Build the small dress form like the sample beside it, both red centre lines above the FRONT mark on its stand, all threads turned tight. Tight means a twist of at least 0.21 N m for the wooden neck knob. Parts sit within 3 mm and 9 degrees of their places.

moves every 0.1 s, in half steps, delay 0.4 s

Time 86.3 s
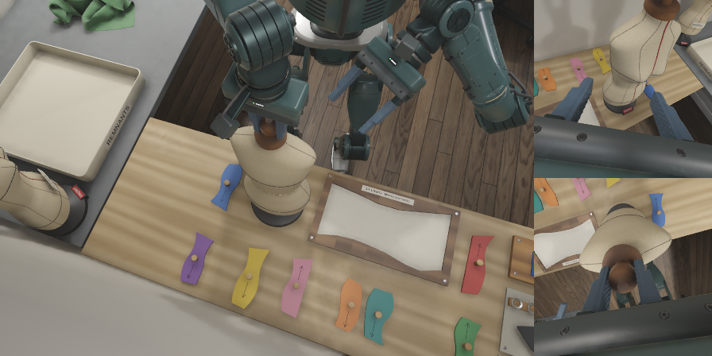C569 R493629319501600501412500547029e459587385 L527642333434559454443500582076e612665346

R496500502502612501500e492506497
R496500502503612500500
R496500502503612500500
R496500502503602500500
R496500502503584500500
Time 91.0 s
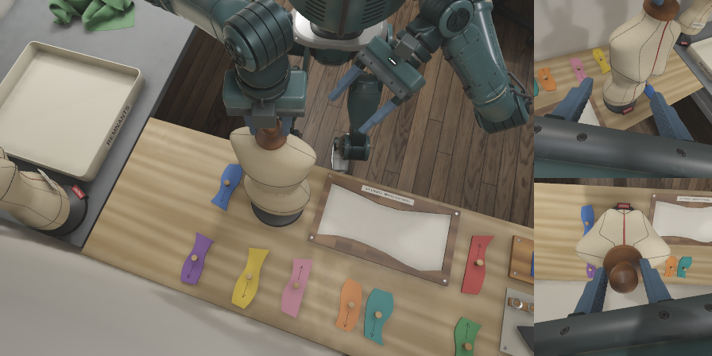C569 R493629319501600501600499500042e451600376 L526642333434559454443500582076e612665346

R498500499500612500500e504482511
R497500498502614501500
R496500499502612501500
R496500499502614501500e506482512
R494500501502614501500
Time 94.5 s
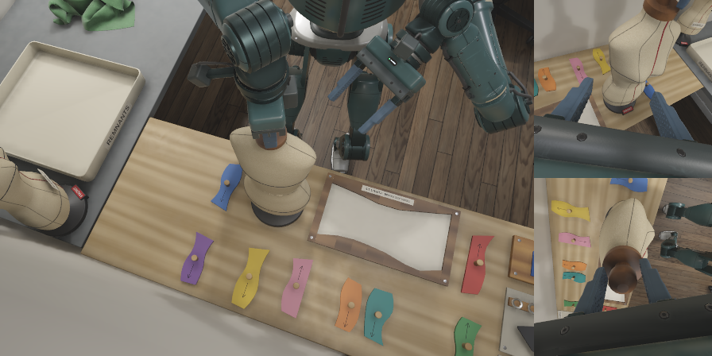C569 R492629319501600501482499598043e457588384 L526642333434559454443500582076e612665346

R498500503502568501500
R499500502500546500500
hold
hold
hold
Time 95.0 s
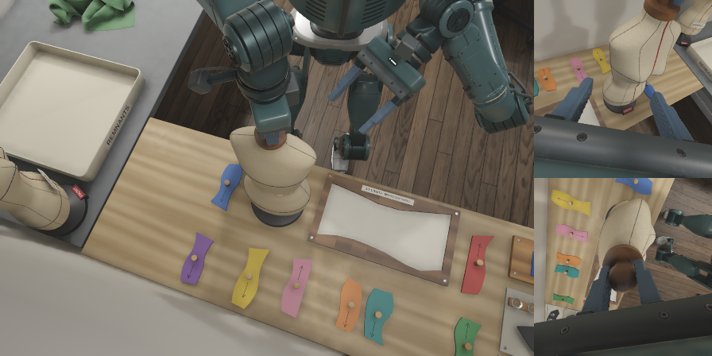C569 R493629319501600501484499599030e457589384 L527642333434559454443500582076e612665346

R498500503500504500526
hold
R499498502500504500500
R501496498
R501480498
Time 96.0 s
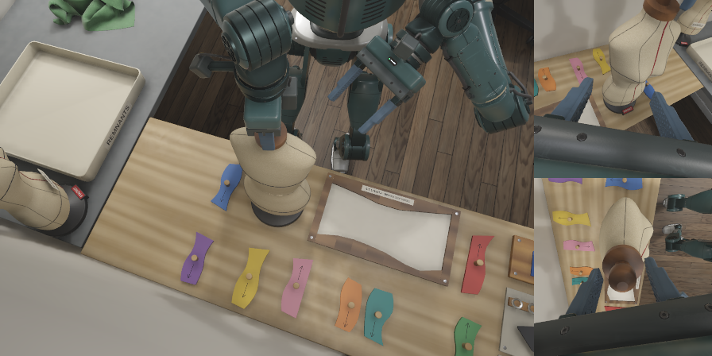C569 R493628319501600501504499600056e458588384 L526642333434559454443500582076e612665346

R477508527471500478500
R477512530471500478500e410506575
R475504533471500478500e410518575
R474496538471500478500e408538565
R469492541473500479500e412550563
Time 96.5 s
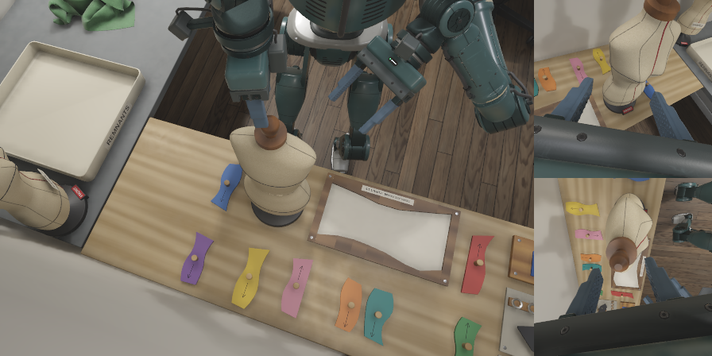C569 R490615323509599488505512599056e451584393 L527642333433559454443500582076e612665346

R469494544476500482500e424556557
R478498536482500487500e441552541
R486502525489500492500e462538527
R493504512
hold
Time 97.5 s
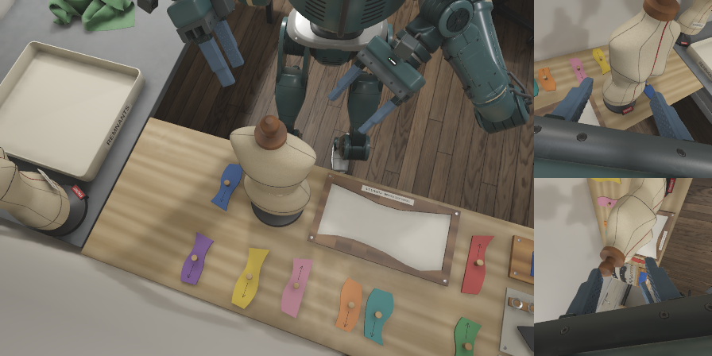C569 R479616338534582454513545588056e418599418 L526642333434559454443500582076e612665346

hold
hold
hold
hold
hold
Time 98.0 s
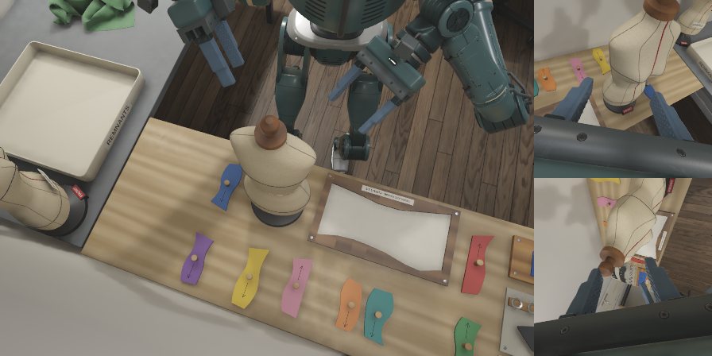C569 R479616338534582454513544589056e418599418 L526642333434559454443500582076e612665346

hold
hold
hold
hold
hold
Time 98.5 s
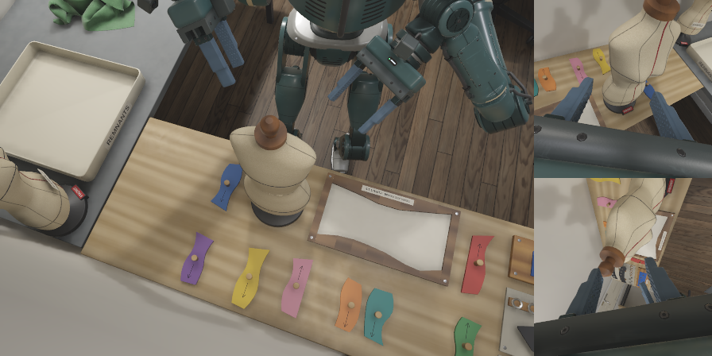C569 R479616338534582454513544589056e418599418 L526642333434559454443500582076e612665346

done
